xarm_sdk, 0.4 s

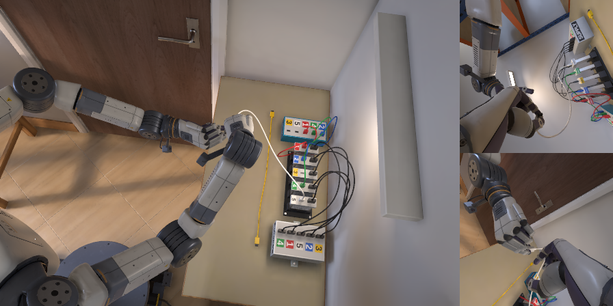R 657 -268 1087, 23 -14 -96, 62 78 4, 17, tips 15 24 124, 15 69 126, 6 43 74, -10 40 66, -21 39 59. L 671 -211 1056, 87 -49 -11, 44 85 -30, 0, tips 17 -38 124, 16 -56 126, 7 -45 62, -10 -43 56, -22 -41 51. Base. Camera 255 -473 2000, 35 20 -91, 58 -82 4
right.set_servo_cartesian([657.2, -268.4, 1086.7, 177.9, 15.7, 141.0])
right.set_gripper_position(149)
right.move_thumb(14.9, 24.2, 124.3)
right.move_index(15.5, 69.0, 125.7)
right.move_middle(6.3, 43.1, 74.0)
right.move_ring(-10.1, 40.3, 65.6)
right.move_little(-21.4, 38.8, 59.4)
left.set_servo_cartesian([671.0, -210.9, 1056.5, -110.6, 71.0, -139.0])
left.set_gripper_position(0)
left.move_thumb(16.6, -37.9, 124.0)
left.move_index(16.1, -56.2, 125.8)
left.move_middle(6.5, -44.8, 62.4)
left.move_ring(-10.4, -43.2, 56.1)
left.move_little(-21.9, -41.5, 50.8)
base.move(0.0, 0.0, 0.0)

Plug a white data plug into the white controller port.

right.set_servo_cartesian([691.1, -220.3, 1092.1, 179.8, 7.3, 148.6])
right.set_gripper_position(153)
right.move_thumb(15.0, 23.7, 124.3)
right.move_index(15.4, 69.2, 125.6)
right.move_middle(6.3, 43.1, 74.1)
right.move_ring(-10.2, 40.3, 65.7)
right.move_little(-20.8, 39.0, 59.1)
left.set_servo_cartesian([682.5, -210.4, 1026.8, -33.5, 83.3, -64.3])
left.move_thumb(18.8, -53.4, 118.0)
left.move_index(19.1, -38.8, 119.0)
left.move_ring(-10.7, -42.7, 55.6)
left.move_little(-21.2, -40.7, 51.4)
base.move(0.0, -0.1, 0.0)
